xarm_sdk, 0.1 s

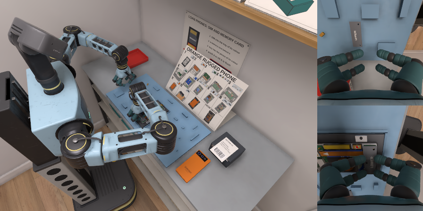R 360 9 34, -1 4 -100, -98 -21 0, 14, tips 19 -15 109, 19 15 109, -19 15 109, -19 -15 109. L 367 249 73, 0 0 -100, -98 -20 0, 23, tips 19 20 109, 19 -20 109, -19 -19 109, -19 20 109. Base. Camera 175 -588 900, 28 56 -78, 90 -44 1
right.set_servo_cartesian([359.7, 8.6, 34.2, 179.8, 2.2, -78.0])
right.set_gripper_position(106)
right.move_thumb(18.6, -15.2, 108.7)
right.move_index(18.6, 14.9, 109.1)
right.move_middle(-18.6, 14.9, 109.4)
right.move_ring(-18.6, -15.1, 109.2)
left.set_servo_cartesian([366.7, 249.0, 73.0, 179.7, -0.2, -78.3])
left.set_gripper_position(176)
left.move_thumb(18.5, 19.5, 109.2)
left.move_index(18.6, -19.9, 109.3)
left.move_middle(-18.6, -19.3, 108.9)
left.move_ring(-18.6, 19.6, 109.4)
base.move(0.0, 0.0, 0.0)

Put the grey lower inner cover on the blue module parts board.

right.set_servo_cartesian([359.7, 9.0, 36.7, 179.8, 0.6, -78.0])
right.set_gripper_position(0)
right.move_thumb(18.6, -10.1, 104.9)
right.move_index(18.6, 6.9, 103.1)
right.move_middle(-18.6, 6.9, 103.3)
right.move_ring(-18.6, -7.1, 103.2)
left.set_gripper_position(177)
left.move_thumb(18.5, 18.8, 109.0)
left.move_index(18.6, -19.5, 109.3)
left.move_middle(-18.6, -19.5, 108.8)
left.move_ring(-18.6, 19.9, 109.5)
base.move(-0.2, 0.0, 0.0)
